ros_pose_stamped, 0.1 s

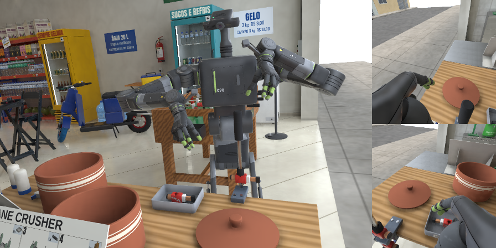R 437 -155 203, 14 51 -85, 96 -27 0, 90, tips 15 -5 125, 24 100 126, 6 99 126, -10 41 66, -21 39 59. L 449 93 380, 25 -46 -85, -90 -44 -2, 96, tips 15 12 123, 24 -105 124, 7 -106 125, -10 -40 66, -21 -39 60. Base. Camera 1494 -30 556, -96 -14 -25, -12 99 -10
right_pose: {position: {x: 0.4374, y: -0.1553, z: 0.2033}, orientation: {x: -0.765, y: -0.583, z: -0.219, w: 0.164}}
right_gripper: {position: 0.0899}
right_thumb: {thumb_x: 0.0150, thumb_y: -0.0054, thumb_z: 0.1248}
right_index: {index_x: 0.0238, index_y: 0.0995, index_z: 0.1260}
right_middle: {middle_x: 0.0064, middle_y: 0.0995, middle_z: 0.1255}
right_ring: {ring_x: -0.0099, ring_y: 0.0407, ring_z: 0.0658}
right_little: {little_x: -0.0209, little_y: 0.0392, little_z: 0.0592}
left_pose: {position: {x: 0.4495, y: 0.0931, z: 0.3801}, orientation: {x: 0.815, y: -0.513, z: 0.235, w: 0.134}}
left_gripper: {position: 0.0960}
left_thumb: {thumb_x: 0.0155, thumb_y: 0.0119, thumb_z: 0.1231}
left_index: {index_x: 0.0240, index_y: -0.1055, index_z: 0.1244}
left_middle: {middle_x: 0.0068, middle_y: -0.1061, middle_z: 0.1254}
left_ring: {ring_x: -0.0097, ring_y: -0.0400, ring_z: 0.0659}
left_little: {little_x: -0.0215, little_y: -0.0386, little_z: 0.0596}
base: {forward: 0.0000, left: 0.0000, turn_left: 0.000}

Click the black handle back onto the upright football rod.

finished: true
